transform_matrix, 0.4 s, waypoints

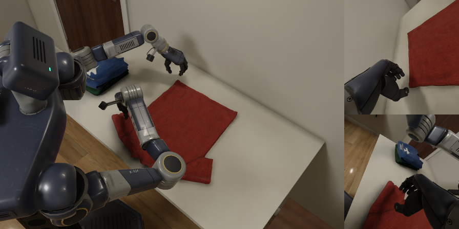R 249 269 904, -1 0 -100, -22 98 0, 39, tips 15 20 124, 21 74 125, 4 74 125, -12 74 122, -27 76 109. L 516 483 889, 6 12 -99, -91 42 0, 34, tips 15 -22 124, 21 -71 125, 4 -71 125, -12 -71 122, -28 -73 110. Base. Camera 268 -593 1897, 14 63 -77, 98 -21 0
right matrix: -0.976 -0.217 -0.005 0.249 -0.217 0.976 -0.005 0.269 0.006 -0.004 -1.000 0.904; gripper: 0.039; thumb: 0.015 0.020 0.124; index: 0.021 0.074 0.125; middle: 0.004 0.074 0.125; ring: -0.012 0.074 0.122; little: -0.027 0.076 0.109
left matrix: -0.418 -0.907 0.055 0.516 -0.899 0.422 0.119 0.483 -0.131 0.000 -0.991 0.889; gripper: 0.034; thumb: 0.015 -0.022 0.124; index: 0.021 -0.071 0.125; middle: 0.004 -0.071 0.125; ring: -0.012 -0.071 0.122; little: -0.028 -0.073 0.110
base: 0.000 0.000 0.000

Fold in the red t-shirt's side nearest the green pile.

right matrix: -0.929 -0.370 0.001 0.217 -0.370 0.929 0.002 0.324 -0.002 0.002 -1.000 0.861; middle: 0.004 0.075 0.125; little: -0.027 0.077 0.109
left matrix: -0.740 -0.671 0.052 0.527 -0.669 0.742 0.048 0.483 -0.071 0.001 -0.997 0.852; gripper: 0.033; index: 0.021 -0.071 0.126; ring: -0.013 -0.070 0.122
